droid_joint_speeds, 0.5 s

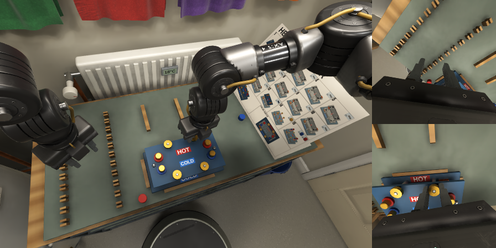R joints 85 12 -107 99 -73 -8 168, 470 -90 102, 0 0 -100, 14 -99 0, 25. L joints 105 27 -130 111 -55 2 -156, 482 230 155, 0 0 -100, 57 -82 0, 46. Torso joints 817. Base. Camera 267 73 638, 42 -25 -87, -32 -94 12

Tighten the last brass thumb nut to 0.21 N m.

[0.02, -0.01, -0.03, 0.01, 0.03, 0.02, -0.36, 0.67, 0.00, 0.00, 0.00, 0.00, 0.00, 0.00, 0.00, 0.58, 0.000, 0.000, 0.000, 0.000]
